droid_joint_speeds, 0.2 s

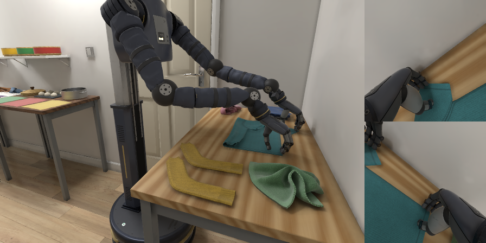R joints 31 9 -37 66 3 -55 36, 639 -111 820, 3 0 -100, 100 0 3, 30, tips 15 24 124, 21 69 126, 4 69 125, -12 70 122, -28 72 109. L joints 45 4 -32 39 10 -43 24, 713 142 819, 2 0 -100, -100 1 -2, 36, tips 15 -21 124, 21 -72 125, 4 -72 125, -12 -73 122, -27 -74 109. Torso joints 812. Base. Camera 569 -894 1172, -35 88 -32, 93 37 -2

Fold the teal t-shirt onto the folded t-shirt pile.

[0.00, 0.00, 0.00, -0.02, 0.00, 0.01, 0.00, 0.69, 0.000, 0.000, 0.000, 0.000, 0.000, 0.000, 0.000, 0.000, 0.000, 0.000, 0.000, 0.000, 0.000, 0.000, 0.000, 0.01, 0.00, 0.00, -0.02, 0.00, 0.01, 0.00, 0.63, 0.000, 0.000, 0.000, 0.000, 0.000, 0.000, 0.000, 0.000, 0.000, 0.000, 0.000, 0.000, 0.000, 0.000, 0.000, 0.000, 0.000, 0.000, 0.00]
